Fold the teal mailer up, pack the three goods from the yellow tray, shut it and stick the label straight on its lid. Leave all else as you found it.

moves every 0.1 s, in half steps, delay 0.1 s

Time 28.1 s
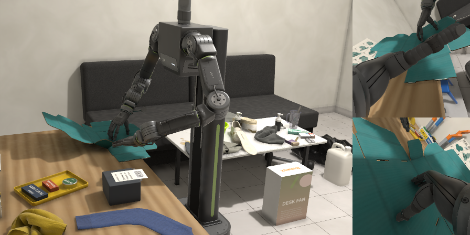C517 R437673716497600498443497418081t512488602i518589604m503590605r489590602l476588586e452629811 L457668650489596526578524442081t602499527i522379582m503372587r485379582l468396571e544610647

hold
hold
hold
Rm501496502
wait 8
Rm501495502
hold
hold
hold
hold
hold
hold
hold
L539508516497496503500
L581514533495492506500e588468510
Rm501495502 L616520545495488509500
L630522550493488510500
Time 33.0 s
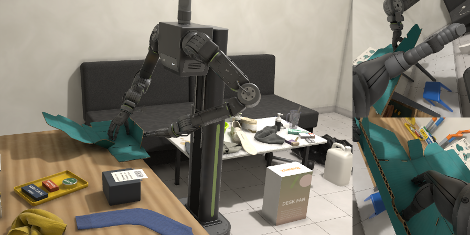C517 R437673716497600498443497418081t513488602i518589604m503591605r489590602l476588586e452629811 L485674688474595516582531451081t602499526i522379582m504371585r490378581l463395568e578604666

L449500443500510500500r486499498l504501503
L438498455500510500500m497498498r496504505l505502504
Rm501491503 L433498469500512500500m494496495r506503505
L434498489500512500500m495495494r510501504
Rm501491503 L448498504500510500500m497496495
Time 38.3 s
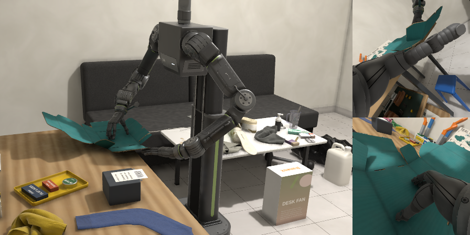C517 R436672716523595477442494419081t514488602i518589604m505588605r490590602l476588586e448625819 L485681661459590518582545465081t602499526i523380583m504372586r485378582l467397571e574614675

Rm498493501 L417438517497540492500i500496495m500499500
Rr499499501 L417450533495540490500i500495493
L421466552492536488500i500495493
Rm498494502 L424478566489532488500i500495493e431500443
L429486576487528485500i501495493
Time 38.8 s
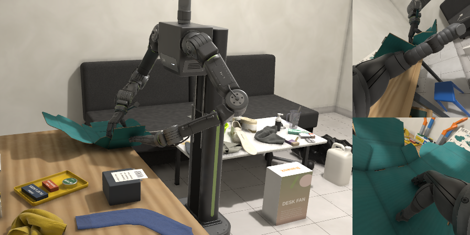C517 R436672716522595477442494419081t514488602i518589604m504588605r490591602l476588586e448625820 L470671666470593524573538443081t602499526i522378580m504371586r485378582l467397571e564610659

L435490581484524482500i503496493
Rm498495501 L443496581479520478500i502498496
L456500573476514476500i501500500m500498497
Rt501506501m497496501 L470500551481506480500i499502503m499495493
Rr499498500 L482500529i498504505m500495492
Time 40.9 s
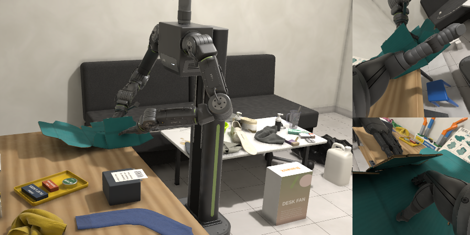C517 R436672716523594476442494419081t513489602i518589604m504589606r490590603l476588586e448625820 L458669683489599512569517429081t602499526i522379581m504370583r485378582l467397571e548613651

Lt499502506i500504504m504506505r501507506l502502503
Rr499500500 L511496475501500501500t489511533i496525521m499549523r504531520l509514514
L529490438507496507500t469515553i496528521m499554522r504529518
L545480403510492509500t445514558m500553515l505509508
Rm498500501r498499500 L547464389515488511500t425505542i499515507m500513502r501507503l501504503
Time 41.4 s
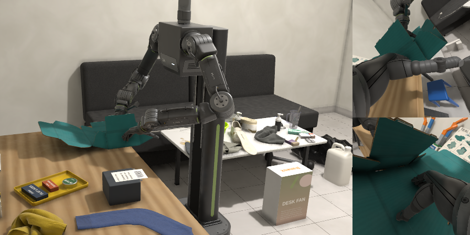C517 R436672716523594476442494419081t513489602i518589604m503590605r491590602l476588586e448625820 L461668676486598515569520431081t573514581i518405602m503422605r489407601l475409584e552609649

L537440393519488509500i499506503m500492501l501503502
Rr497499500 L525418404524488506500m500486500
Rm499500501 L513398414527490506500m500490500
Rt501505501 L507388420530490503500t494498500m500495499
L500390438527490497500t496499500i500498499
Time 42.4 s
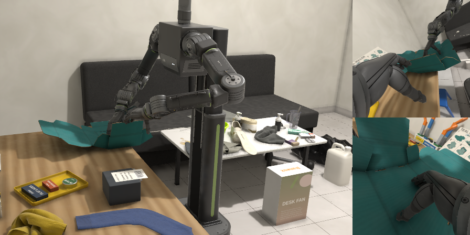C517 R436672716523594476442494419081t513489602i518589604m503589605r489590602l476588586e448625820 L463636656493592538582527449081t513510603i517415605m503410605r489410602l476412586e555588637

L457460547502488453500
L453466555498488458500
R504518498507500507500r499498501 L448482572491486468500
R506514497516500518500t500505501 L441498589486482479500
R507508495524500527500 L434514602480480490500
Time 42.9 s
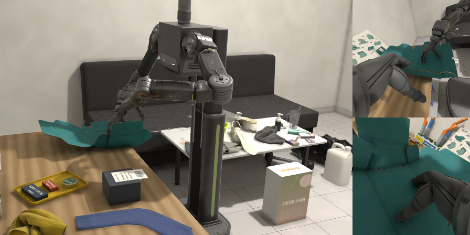C517 R436672716520596479443494418081t514489602i518589604m503589605r489590602l476588586e449626819 L455630668515592535590502456081t513510603i517415605m503410605r489410602l476412586e542592634

R508502494528500531500 L431522613477478495500
R503498503527502530500r501500500 L432528617475476501500
R497494516524502527500r501501500 L435534617475476504500
R485494540518500522500 L448550612474476508500
R474492565t499500501 L464568605474474511500
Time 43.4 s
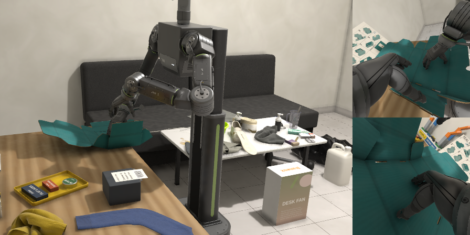C517 R435672717502600495443497418081t514493603i518589604m503590606r489590603l476588586e451628814 L443636687513596523595495469081t513510603i517414605m503410605r489410602l476412586e528603638

R463496585506500508500t499497501m500500499e479466570 L480586600472474513500
R457498596t499497500 L491600597472474516500
R454498599t500497500 L495606589472476516500
R453500600 L496608585475478515500
R453484600 L494604575481482512500
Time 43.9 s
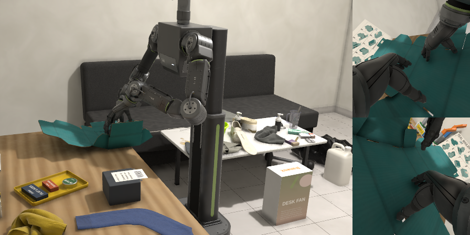C517 R427671736497600498443497418081t513489603i518589604m503590605r489590603l476588586e448620831 L438656707501600505599499487081t513511603i517414605m503410605r489410602l476412586e521622658

R456464600 L491600564488488508500
R448452596499496499500 L492586544
R441454589497490500500 L496572529
R425468580493482502500 L501556514
R410486573492472503500 L502546504
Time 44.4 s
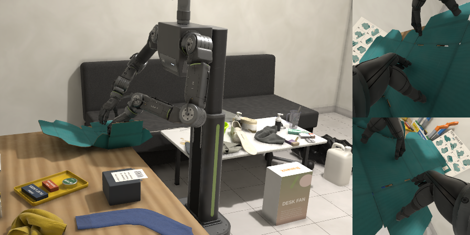C517 R417665753497600497446496416081t513489603i518589604m503590605r489590603l476588586e444607844 L436671716498600500600502492081t513511603i517414605m503410605r489410602l476412586e521629669

R400498566489466503500 L503532500
R396506562486464504500 L504526498
R395506556486466504500 Li501496499
R396506552488472505500
R400506548489474506500 Lt501498501i501496499m501499502
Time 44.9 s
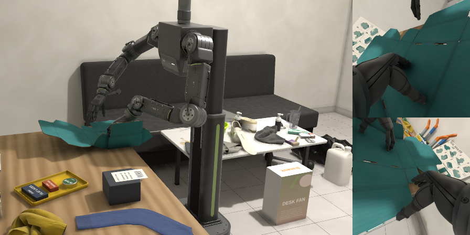C517 R397665766498599488469488406081t513489603i518589604m503590605r489590603l476588586e433588850 L435673716497600499600503493081t512512602i518411604m502411604r489410602l476412586e521629670

R399506549488472505500 Li500499500m502498502
R396506549485466505500
R417504541485470505500 Lt501497501i500501500
R449500524
R478500510 Lt501496501m502497502
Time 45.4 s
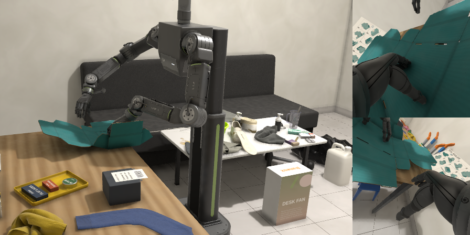C517 R379667775498598480487480403081t513489603i518589604m503590605r489590603l476588586e431593845 L435673716496600499600504493081t512512603i518411604m503412605r489410602l476412586e522630670

Lt502496501
hold
Lt502495501m503497501
Lt502495501m503497501
Lt502494501
hold
Rt503502501i500502499m501503500r500503499l500501499 Lt502495501
Rt518492496i502510495m501515496r498516492l497507495 Lt502496500
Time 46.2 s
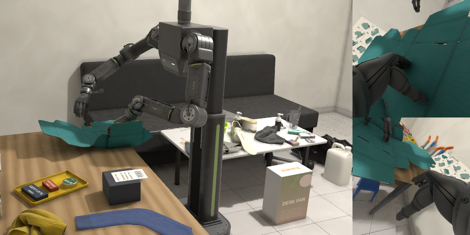C517 R379666775497598479489479403081t513489603i518589604m503590605r489590603l476588586e431593845 L436673716496600499600504493081t513510603i518411604m503410606r489410602l476412586e522630670

Rt517485492i502508496m501519493r497518491l496505497
Rt518484490i502508496m500518492r497517490l495505497 Lt502496501
Rt516491491i502508496m500516491r498516488l496505496 Lt502495501m502498500
Rt516496493m500512493r499513489l498505496 Lt502495502
Rt516498492i501507496m500509495r499509492l498505495
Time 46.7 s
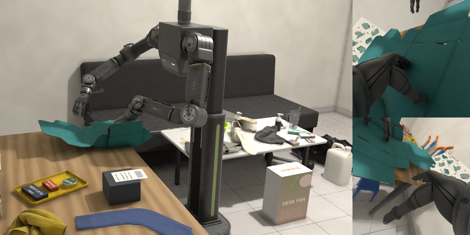C517 R379666775497598479489479403081t537476595i520596601m504613596r486613590l471594582e431593845 L436673716496600499600504493081t513511602i518411604m503410606r489410602l476412586e522630670

Rt515500492i500507495m500506496l498505495
R499500499t515500491i500507495m500506495l498505495 Lt502495501
Rt512501493i501507495m500506495
Rt511502494i501507495l499504495
Rt512503493i501507495m500502498r500500499l499503495
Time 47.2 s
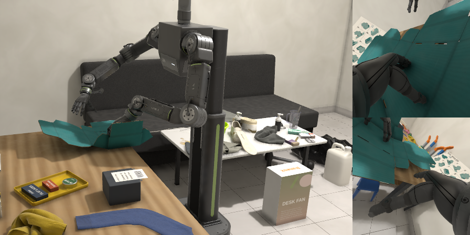C517 R378666775497598479488479403081t563475582i521606595m504628587r485622582l469601575e431593845 L436673716497600499600503493081t513511602i518411604m503410605r489410602l476412586e522630670

Rt513504490i501506494l499503496
Rt514503486i501506494l499503496 Lt502495501
Rt512501485i500506494r500503496l499503496
Rt510503487i500506494
Rt510505487i500506494
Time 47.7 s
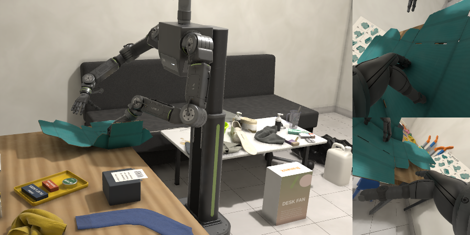C517 R378666775497598479489479403081t582482567i522613590m504628586r485620584l468603572e431593845 L436673716497600499600503493081t513511602i518411604m503410605r489410602l476412586e522630670

Rt509506486i501506494 Lm503498502
R496504496t508506486i501506494
Rt507506485
Rt506506487i500502497
Rt505507486
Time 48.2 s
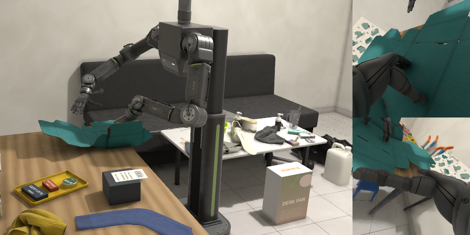C517 R378667775497598479488479403081t598492543i522620583m504628586r485622582l468604571e431594844 L436673716496600499600504493081t513511602i518411604m504410606r489410602l476412586e522630670

Rt504507485i500502497l500500499
hold
hold
Rl499502498
hold
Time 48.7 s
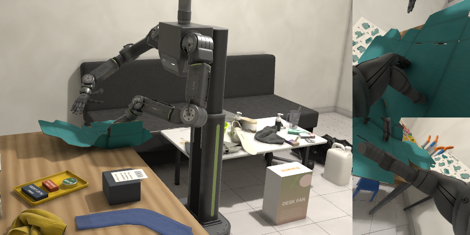C517 R378667775497598479489479403081t603501527i522619583m504628586r485622582l468603572e431594844 L436673716496600499600504493081t513511602i518411604m504410606r489410602l476412586e522630670

Rl499501498 Lm502499500
Rl500499501
hold
hold
Lt501495501
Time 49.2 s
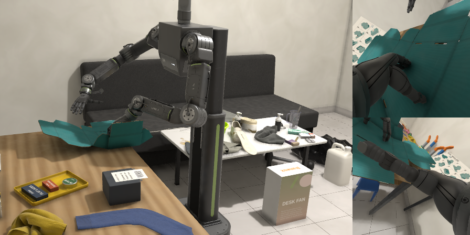C517 R378667775497598479489479403081t603502527i522620583m504628586r486621583l467603571e431594844 L436673716497600499600503493081t513511602i518411604m503410605r489410602l476412586e522630670

Rr500501498
hold
hold
hold
hold
Lm502499501
Lm502499502
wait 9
Lm502500501
hold
hold
R496524496496490499500
R492546490490480499500
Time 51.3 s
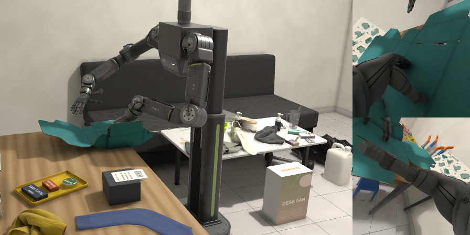C517 R378667775497598479489479403081t603502527i522620582m504628586r486621583l467603571e431594844 L436673716496600499600504493081t513511602i518411604m503410605r489410602l476412586e522630670

R489566482487470499500
R489574474486466498500
R494574459488466495500
R500568443490468493500
R512546422494476495500
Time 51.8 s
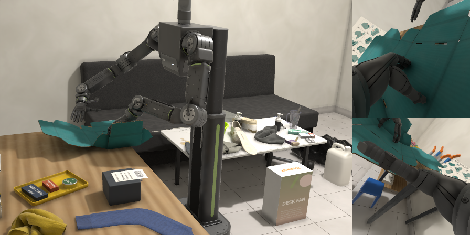C517 R377680769505595470510470405081t603502527i522620582m504628586r486621583l467603571e427607825 L436673716496600499600504493081t513511602i518411604m503410605r489410602l476412586e522630670

R521526405
R526510397
R527504392
R527498395i501503496
R529492399501504501500i501505493e499504483
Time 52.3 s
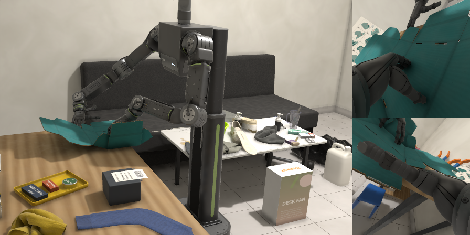C517 R381684752508595470515469406081t603502527i522621582m504628586r486621583l467603571e426610815 L436673716496600499600504493081t513511602i518411604m503410605r489410602l476412586e522630670

R527476422504512504500i502505493
R531458447506520505500i501504493 Lm502500501
R538446475506526505500i500500499
R548442498504528504500i499497503
R559448513503524503500
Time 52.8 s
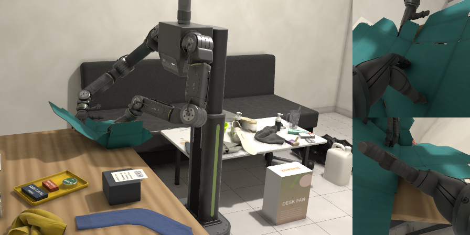C517 R388676740502596473504473404081t603502527i523623579m504628586r486622582l467603571e426607823 L436673716496600499600503493081t513511602i518411604m503410605r489410602l476412586e522629670

R566460522500518500500i500502497
R569476528500512500500i501505493
R564488534499506499500i502505493e514468559
R535496548501498490500i504504493
R504500561502490480500i506503493
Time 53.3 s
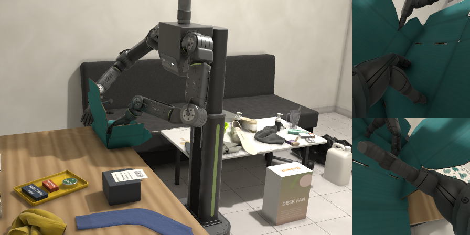C517 R399671746500597474495474404081t603502527i522626574m504628586r486622582l467603571e429600836 L436673716497600499600503493081t513511602i518411604m503410605r489410602l476412586e522629670

R491502564501484472500i507502496
R494502557500482467500i507501497
R512500538500480467500i504499501
R531498517500482470500i501494508
R544498494500482476500i499488515
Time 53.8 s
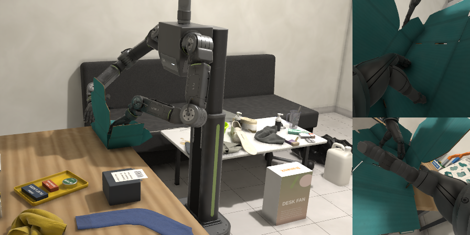C517 R401671755522595476500475403081t603502527i523627572m504628586r486622582l467603571e430600837 L436673716497600499600503493081t513511602i518411604m503410605r489410602l476412586e522629670

R544498484500486482500i500488515
R522496517501496496500i504487514
R493492561502508513500i507487511 Lm502500502
R467486602503518524500i507495504m506500500e531450576
R456484617501520528500i505505496m502500500e534442579
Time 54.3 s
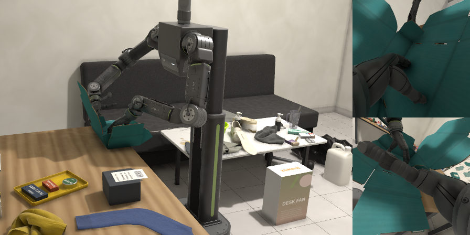C517 R405670760526594476501475403081t603502527i525610591m503629585r486622582l467603571e431600839 L436673716496600499600504493081t513511602i518411604m503410605r489410602l476412586e522629670

R465488590500516521500i500510491m500501500
R478494551i496509491m499500500
Ri495505495
Ri497502498
hold
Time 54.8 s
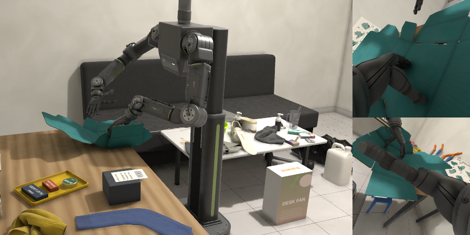C517 R399668773513596475495475403081t603502527i523621581m504628586r485622582l467603571e436592849 L436673716496600499600504493081t513511602i518411604m503410605r489410602l476412586e522629670

Lm502500501
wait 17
Lm503501501
hold
hold
hold
Lm502501501
R519502512500502503500
R556506537500506506500
R592508559499510510500
R616508572498512511500 Lm502501502
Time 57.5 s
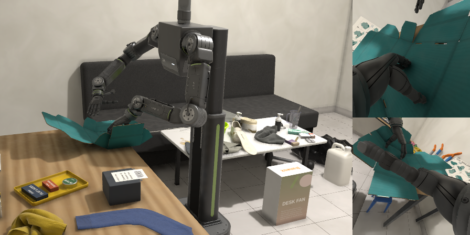C517 R403669776510596474494475403081t603502527i523621581m504628586r485622582l467603571e440589855 L436673716497600499600503493081t513512602i518411604m503410605r489410602l476412586e522629670

R613508572499512510500
R598508562500510508500
R582508552500508508500
R576508544499508507500
R583514548499508507500
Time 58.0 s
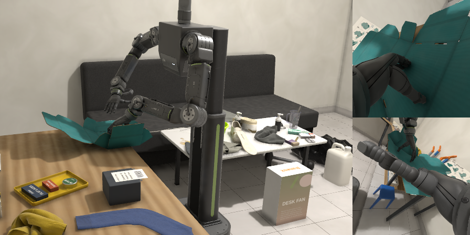C517 R422670788502596473489473404081t603502527i523621581m504628586r485622581l467603571e448580863 L436673716497600499600503493081t512511602i518411604m503410605r489410602l476412586e522629670

R596524552497508506500e618512537 Lt502495501
R599546549496508507500e641542525
R597568536495508506500e656570506
R589574505494506503500e637582486
R582568469494504500500e612582472 Lt502495501
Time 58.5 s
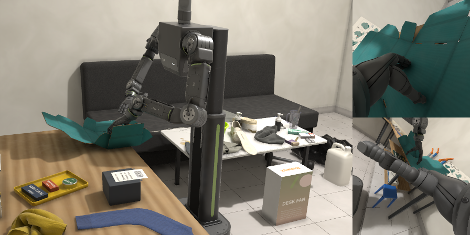C517 R439676796496595470485470406081t603502527i523621581m504628586r485622581l467603571e469584869 L436673716497600499600503493081t513511602i518411604m503410605r489410602l476412586e522630670

R570548431
R560528406
R553510391
R548500387500500500500
R536484398
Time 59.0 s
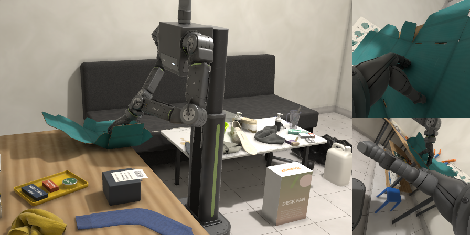C517 R455685783494595468484467407081t603502527i523621581m504628586r485622581l467603571e482599863 L436673716497600499600503493081t513511602i518411604m503410605r489410602l476412586e522629670

R520468413 Lm503502502
R497452435
R474444455501500499500 Lt503495501
R455448470 Lm502503502
R442458477r499503495l498501499
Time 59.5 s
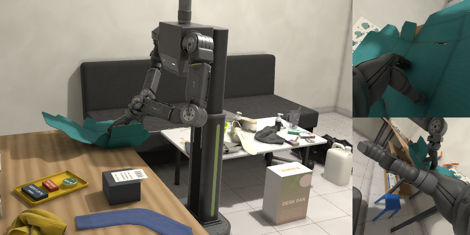C517 R456678768494595468484468407081t603502527i523621581m504628586r486622582l468603572e466598862 L436673716496600499600504493081t513511602i518411604m504410605r489410602l476412586e522629670

R438474500501498499500r498505493l497502497
R436488526r496505493l495502496
R435498539500496500500r493504493l495503495
R434502537500494500500r489504493l496503495
R430504521500492500500r485503493l499504495
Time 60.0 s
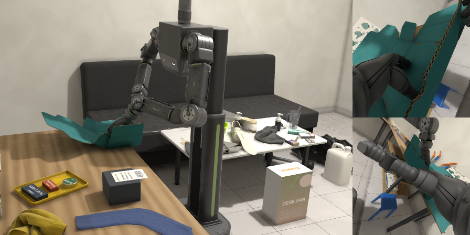C517 R446674770495595469486468406081t603502527i523621581m504628586r488624579l464604570e459593862 L436673716496600499600504493081t513510602i518411604m503409606r489410602l476412586e522629670

R426502501501492499500r485503493l503501498
R426502484501490499500r491503492l504500501 Lm503504501
R429498471501488499500m497503498r505499503l504498503
R446498459501488499500m496502498r511495509l502498503e432502465
R465496452500488500500m496502497r510494509e437504465
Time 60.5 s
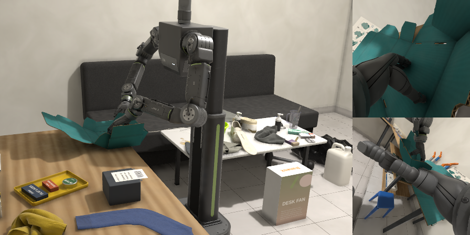C517 R432674769497595468492468405081t603502527i523621581m503629586r477627574l467605570e449593858 L436673716497600499600503493081t513511602i518411604m503410605r489410602l476412586e522629670

R484498485499496499500r506496505 Lm502504501
R493498537496506499500i499500500m501501499
R500500586494516500500m503500501
R503502619492522500500m503499502e625488556 Lm502504502
R503502613493520502500m503498503e620490546
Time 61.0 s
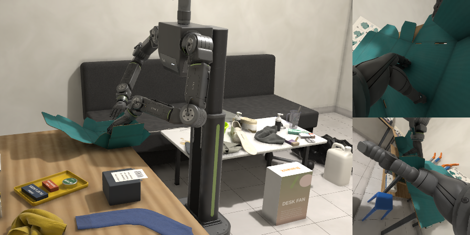C517 R430673770498594467492467406081t603502527i522620581m502630584r485621582l468604571e451593859 L436673716497600499600503493081t514511602i518411604m504410604r489410602l476412586e521630670

R500502581e586492530
R498502544500508503500m500499501e546494515
Rm499500499e517496505 Lm502505503
Rm499502498
Rm500504496
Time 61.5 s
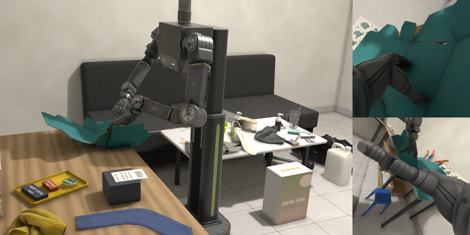C517 R430673785494593464484464408081t603502527i522620581m504627588r485621582l468604571e466592865 L436673716497600499600503493081t513511602i518411604m503410605r489410602l476412586e521629670

hold
Rm500500499 Lm502505502
hold
Lm502506502
hold
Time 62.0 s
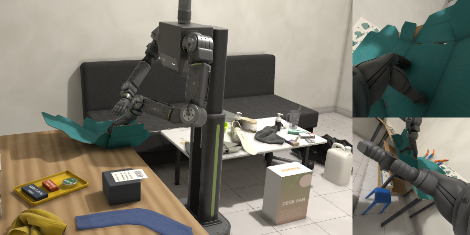C517 R430673785494593464484464408081t603502527i522620581m504629585r485621582l468604571e466591865 L436673716496600499600504493081t513511602i518411604m503410605r489410602l476412586e522629670

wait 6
Lm503506501
hold
hold
hold
hold
hold
Lm502507502
hold
hold
Lm502507503
hold
R505512507497504500500 L504524498504502498500
R518540527490514502500e591552485 L503524497513500498500
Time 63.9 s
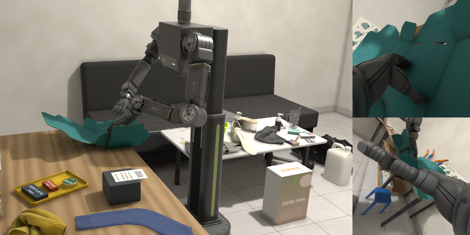C517 R430673785494593464484464408081t603501527i522620581m504629585r485621582l468604571e466591865 L436673716496600499600504493081t513511602i518411604m503410605r489410602l476412586e522629670

R534572549483522504500e643582464 L504524496521500498500
R541594562482526505500e653596444 L505524494528500496500
R531600555485524505500e622594427 L505524494532502497500
R504590528490518502500e567584429 L504524493532502497500
R475568501 L503524494534502498500
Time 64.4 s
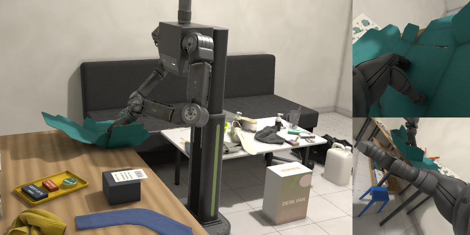C517 R435689795485588456473453416081t603501527i522620581m504629585r485621582l468604571e490608855 L436672716496599516600505493081t513510602i518411604m503409605r489410602l476412586e524627666

R448540480 L503524494534500498500
R441504473 L503524497530500497500m502508502
R449462478 L503524500521500498500t500495501
R462430482503496500500
R465414479504488498500e449444551 Lm500507501
